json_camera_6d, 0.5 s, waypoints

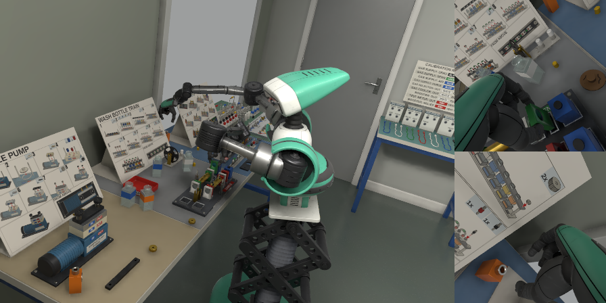R -318 -172 2002, -8 77 63, -94 -27 21, 27, tips 14 17 125, 15 76 125, 6 43 74, -10 40 66, -22 39 60. L -57 49 1745, -17 89 42, 91 30 -30, 16, tips 16 -25 124, 16 -68 125, 6 -45 63, -10 -43 56, -22 -42 51. Base. Camera 882, 17 -89 -42
{"right": {"position": [-0.318, -0.172, 2.002], "rotation": [-0.333, 0.573, -0.749, -0.939, -0.270, 0.211], "gripper": 0.027, "thumb": [0.014, 0.017, 0.125], "index": [0.015, 0.076, 0.125], "middle": [0.006, 0.043, 0.074], "ring": [-0.010, 0.040, 0.066], "little": [-0.022, 0.039, 0.060]}, "left": {"position": [-0.057, 0.049, 1.745], "rotation": [0.392, -0.327, 0.860, 0.905, 0.305, -0.297], "gripper": 0.016, "thumb": [0.016, -0.025, 0.124], "index": [0.016, -0.068, 0.125], "middle": [0.006, -0.045, 0.063], "ring": [-0.010, -0.043, 0.056], "little": [-0.022, -0.042, 0.051]}, "base": [0.000, 0.000, 0.000]}

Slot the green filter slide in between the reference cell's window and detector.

{"right": {"position": [-0.318, -0.172, 2.001], "rotation": [-0.333, 0.573, -0.749, -0.939, -0.270, 0.211], "gripper": 0.027, "thumb": [0.015, 0.017, 0.125], "index": [0.015, 0.076, 0.125], "middle": [0.006, 0.043, 0.075], "ring": [-0.010, 0.040, 0.065], "little": [-0.021, 0.039, 0.059]}, "left": {"position": [-0.062, 0.061, 1.748], "rotation": [0.399, -0.319, 0.860, 0.901, 0.313, -0.301], "gripper": 0.001, "thumb": [0.018, -0.045, 0.118], "index": [0.018, -0.049, 0.120], "middle": [0.006, -0.045, 0.063], "ring": [-0.011, -0.043, 0.055], "little": [-0.022, -0.041, 0.051]}, "base": [0.000, 0.000, 0.000]}
